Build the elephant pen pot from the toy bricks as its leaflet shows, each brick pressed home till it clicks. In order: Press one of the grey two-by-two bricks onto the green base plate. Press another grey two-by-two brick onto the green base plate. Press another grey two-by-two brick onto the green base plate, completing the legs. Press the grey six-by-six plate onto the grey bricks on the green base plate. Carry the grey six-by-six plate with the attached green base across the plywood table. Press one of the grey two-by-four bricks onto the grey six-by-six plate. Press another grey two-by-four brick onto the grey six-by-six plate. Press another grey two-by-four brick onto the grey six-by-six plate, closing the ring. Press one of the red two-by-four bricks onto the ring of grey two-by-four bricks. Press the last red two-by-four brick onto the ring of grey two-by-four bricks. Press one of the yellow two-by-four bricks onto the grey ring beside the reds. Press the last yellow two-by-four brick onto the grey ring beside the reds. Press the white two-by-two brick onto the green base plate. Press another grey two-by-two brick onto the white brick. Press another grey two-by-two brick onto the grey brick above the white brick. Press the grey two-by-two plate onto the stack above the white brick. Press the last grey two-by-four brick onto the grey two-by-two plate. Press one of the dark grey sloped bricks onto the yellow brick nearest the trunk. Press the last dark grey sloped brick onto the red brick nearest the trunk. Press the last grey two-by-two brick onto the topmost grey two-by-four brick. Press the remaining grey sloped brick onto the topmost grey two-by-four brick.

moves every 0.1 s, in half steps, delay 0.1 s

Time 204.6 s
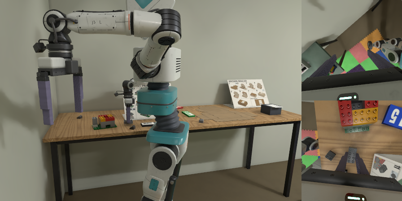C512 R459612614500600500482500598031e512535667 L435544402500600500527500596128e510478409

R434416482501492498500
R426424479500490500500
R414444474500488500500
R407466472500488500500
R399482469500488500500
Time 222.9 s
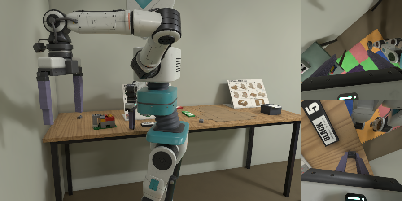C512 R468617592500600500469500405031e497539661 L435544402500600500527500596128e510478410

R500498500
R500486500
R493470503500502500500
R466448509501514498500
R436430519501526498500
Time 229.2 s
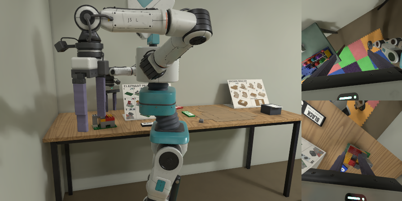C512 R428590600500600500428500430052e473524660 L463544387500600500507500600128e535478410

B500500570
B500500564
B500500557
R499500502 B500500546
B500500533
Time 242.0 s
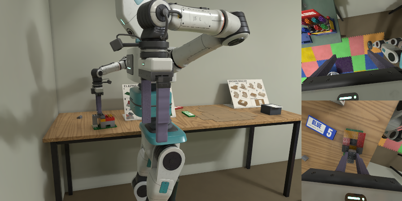C512 R411593600501600500542500409031e455510658 L500544373500600500474500597128e561478418

R500506500
R500516500
R500524500500500500500
R500526500
hold
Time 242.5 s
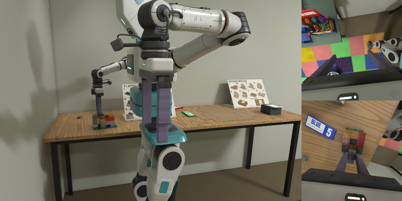C512 R410594600500600500542500409032e455510658 L501544373500600500474500597128e561478418

hold
hold
R502508501
R502500501500500500512
hold
hold
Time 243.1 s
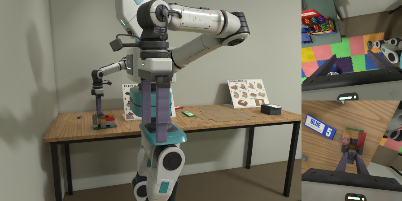C512 R410595600499600500542500409031e455510658 L500544373500600500474500597128e561478418

hold
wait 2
R500498500
R503494499
R504492500
hold
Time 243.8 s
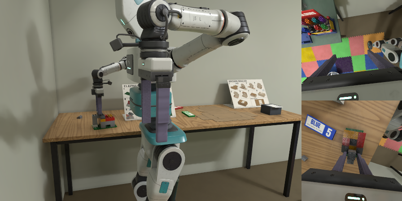C512 R411594600500600500542500409043e455510658 L500544373500600500474500597128e561478418

R500498500
R500500500500500500460
R500500500500500500460
R500500500501500498460
hold
R499500502500500500460
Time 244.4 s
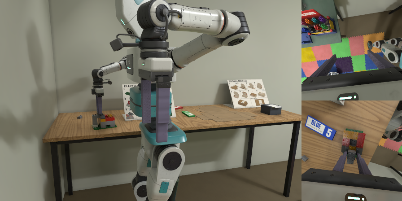C512 R411593600500600500542500409032e456510658 L500544373500600500474500597128e561478418

hold
R500500500
R500496500
R500492500
R500490500
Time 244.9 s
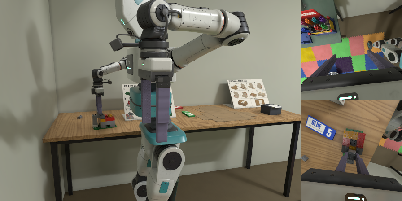C512 R411593600500600500542500409031e456510658 L500544373500600500474500597128e561478418

R500490500
hold
hold
R500500500
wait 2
R498506499498500496500
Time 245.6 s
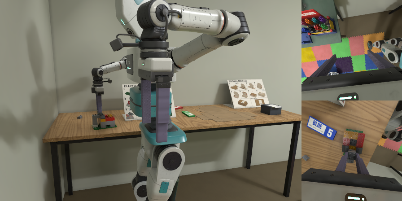C512 R411591600500600500542500409031e456509659 L500544373500600500474500597128e561478418

R498512499497500493500
R497512501
R498510499
R500506500
R500504500
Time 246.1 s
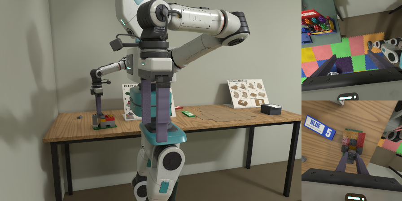C512 R411594600503600499542498409031e455510658 L500544373500600500474500597128e561478418

R500514500
R502522501
R502520501
hold
hold
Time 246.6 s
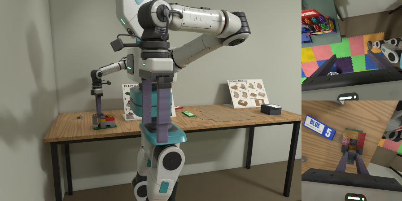C512 R411595600502600499542498409031e454511658 L501544373500600500474500597128e561478418

R502508501
R500502500498498499513
hold
R501500498
hold
hold
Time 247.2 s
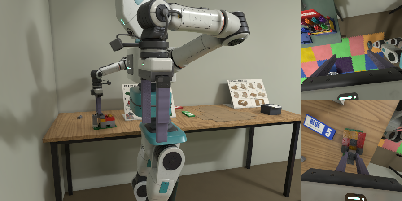C512 R411595600502600499542498409031e455511658 L500544373500600500474500597128e561478418

hold
R500496500
R500474500
R494452506500504500508
R466454535501514503500
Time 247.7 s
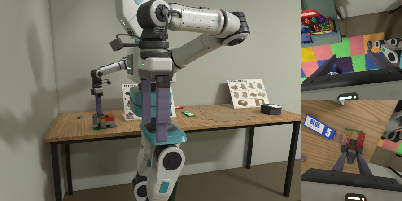C512 R411592600503600499543498410044e455510658 L500544373500600500474500597128e561478418

R435472565500524504500
R421502580498528506500
R418524581498530506500
R418536581500530507500
R418540581502530508500
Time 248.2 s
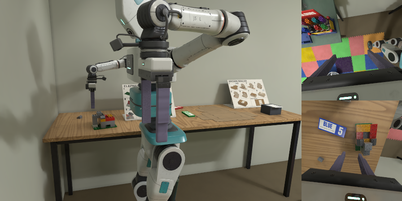C512 R394588616498600497522498403052e457508659 L500544373500600500474500597128e561478418

R419540584502530508500
R419538584502530508500
R417538582504528509500
R417540582504528509500
R421546580504530509500e449532472
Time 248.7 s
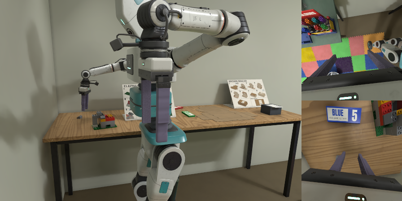C512 R372598639492600499494499400052e449514656 L500544373500600500474500597128e561478418

R427550574505528508500e446530466
R450542549503518507500
R477532521
R493518507503502502500
hold
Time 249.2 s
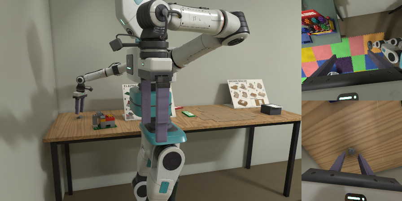C512 R357609654487599502475499403052e438522649 L500544373500600500474500597128e561478418

hold
hold
R501518498
R501536498
R499534497
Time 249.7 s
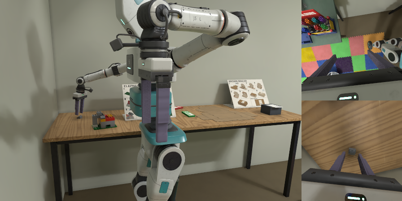C512 R357611655487599504474500403052e437522648 L500544373500600500474500597128e561478418

R500522500500502500460
R500510500500502500460
R500504500500500500460
hold
hold
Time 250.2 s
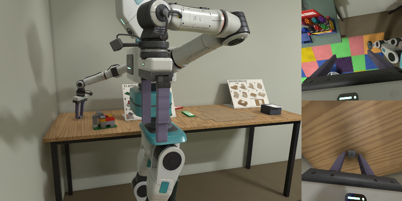C512 R357617654487599504474500403052e436525647 L500544373500600500474500597128e561478418

R500498500500500500468
hold
R500486500
R503470495500498500500
R515452465500490500500
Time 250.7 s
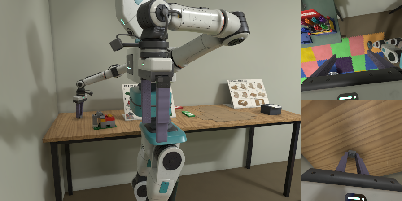C512 R357616654487599504474500403031e437524647 L500544373500600500474500597128e561478418

R529440431500482500500
R541442412500476500500
R551452404498472499500
R558460404498472499500
R562460409499472497500
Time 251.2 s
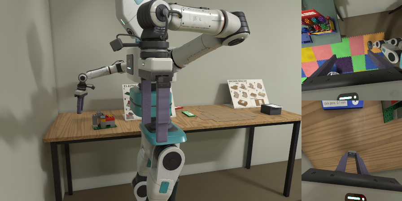C512 R365601636485599502492501400031e446516654 L500544373500600500474500597128e561478418

R566458411498472496500
R569458413497470498500
R574458417498470499500
R576458420499470497500
R581460424499470497500
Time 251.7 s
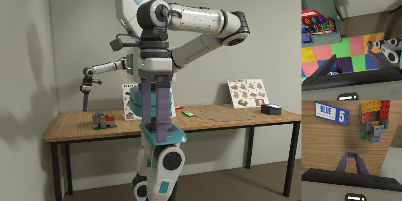C512 R384590612485599498519500402031e453511658 L500544373500600500474500597128e561478418

R582466431499470497500
R565488449498476499500
R544510468498484499500
R522518483
R506514494
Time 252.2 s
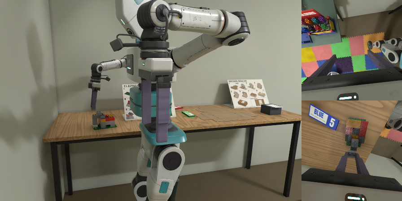C512 R402584597487599495541501409031e457508659 L500544373500600500474500597128e561478418

R501508498
hold
hold
hold
R499522502501498498500
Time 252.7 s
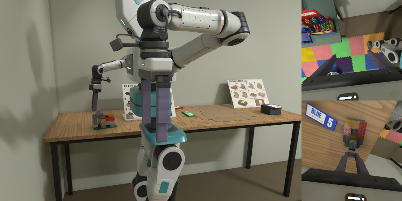C512 R403586596487599494542500409031e457508659 L500544373500600500474500597128e561478418

R499540502
R500534500
R502516501500500500500
R502506501
R502506501
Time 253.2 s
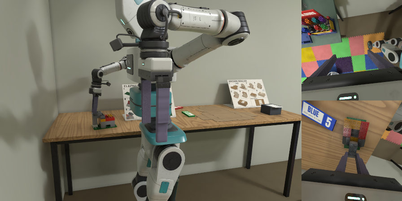C512 R403593596488599494542500409031e456510658 L500544373500600500474500597128e561478418

hold
R500504500
R500512500
R500520500
R500520500
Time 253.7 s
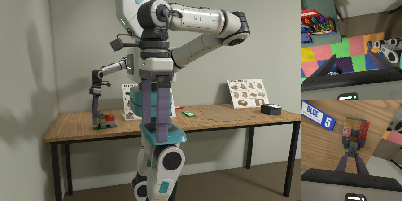C512 R403594597488599495542500409031e456510658 L500544373500600500474500597128e561478418

R500516500
hold
hold
R500508500
R500502500499500497513
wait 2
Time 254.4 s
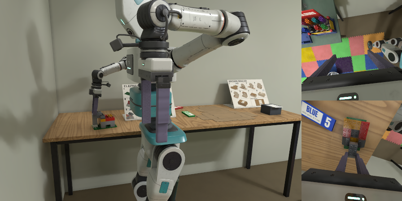C512 R403594597488599494542500409031e455510658 L500544373500600500474500597128e561478418

R500502500500498500500
R500494500
R500468500
R503442502
R517434518
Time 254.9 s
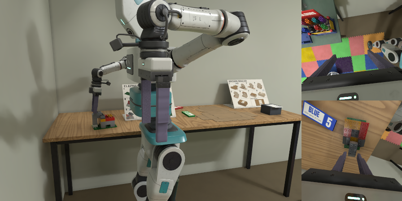C512 R403590597488599494543500410044e456509658 L500544373500600500474500597128e561478418

R531438536500500500540e563466516
R543444548500502500540e583464515
R548450552500500500540e592462508
R544464547501500498540e581470504
R534476536501500498540
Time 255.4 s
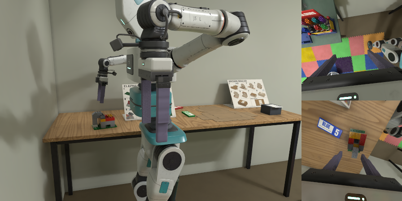C512 R413574608488599495543500410084e474500662 L500544373500600500474500597128e561478418

R518488521500500500540
R506498506498500499540
R500500500501500498522
hold
R500500500500500500500
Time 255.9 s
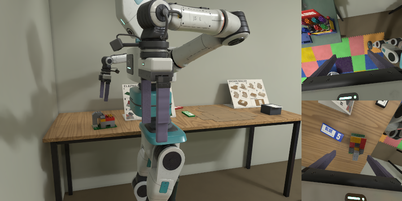C512 R416572611488599495543500410128e483497661 L500544373500600500474500597128e561478418

hold
hold
hold
hold
hold
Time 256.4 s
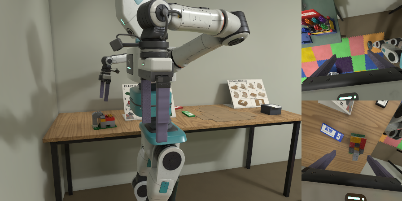C512 R416572611488599494543500410128e483497661 L500544373500600500474500597128e561478418

hold
hold
hold
hold
hold
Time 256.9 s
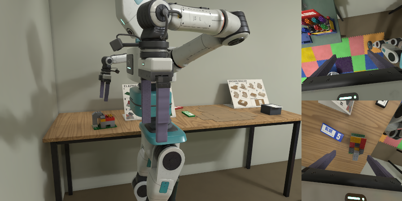C512 R416572611488599494543500410128e483497661 L500544373500600500474500597128e561478418

done
